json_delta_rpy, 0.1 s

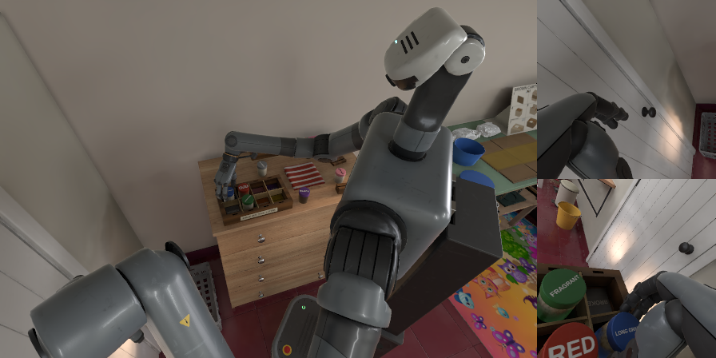R 582 -126 72, 0 1 -100, -1 100 1, 51, tips 16 12 124, 27 79 125, 6 80 125, -13 42 58. L 398 457 457, 0 0 -100, -100 0 0, 96, tips 17 13 122, 29 -106 123, 6 -107 125, -18 -107 121. Base. Camera 116 473 920, 30 -63 -72, -89 -45 2

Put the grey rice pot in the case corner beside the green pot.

{"right": {"position": {"x": 0.1, "y": 0.0, "z": -0.3}, "grip": 0.60, "ring": {"ring_x": 0.0, "ring_y": -0.2, "ring_z": 1.2}}}
